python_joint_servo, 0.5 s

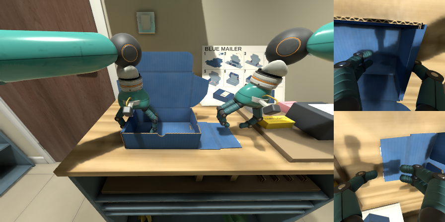R joints 62 59 -62 93 80 -71 -44, 493 -222 38, 7 18 -98, 0 98 18, 44, tips 0 -33 132, 12 28 130, -12 29 131. L joints 66 33 -59 83 63 -90 -32, 495 95 25, 3 1 -100, 0 100 1, 75, tips 0 47 146, 12 -46 146, -12 -46 147. Torso joints 480. Base. Head 0 31. Camera 198 0 277, 85 0 -52, 0 -100 0
right.servo_j([1.085, 1.022, -1.076, 1.631, 1.389, -1.238, -0.772])
right.gripper.move(0.044)
right.move_thumb(0.000, -0.033, 0.132)
right.move_index(0.012, 0.028, 0.130)
right.move_middle(-0.012, 0.029, 0.131)
left.servo_j([1.157, 0.574, -1.023, 1.457, 1.099, -1.568, -0.551])
left.gripper.move(0.075)
left.move_thumb(0.000, 0.047, 0.146)
left.move_index(0.012, -0.046, 0.146)
left.move_middle(-0.012, -0.046, 0.147)
torso.move(0.480)
base.move(0.000, 0.000, 0.000)
head.move(-0.002, 0.549)

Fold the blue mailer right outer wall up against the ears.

right.servo_j([1.079, 1.015, -1.079, 1.622, 1.383, -1.230, -0.776])
right.gripper.move(0.043)
right.move_thumb(0.000, -0.031, 0.130)
right.move_index(0.012, 0.029, 0.131)
right.move_middle(-0.012, 0.029, 0.130)
left.servo_j([1.151, 0.558, -1.031, 1.437, 1.088, -1.553, -0.555])
head.move(0.000, 0.548)
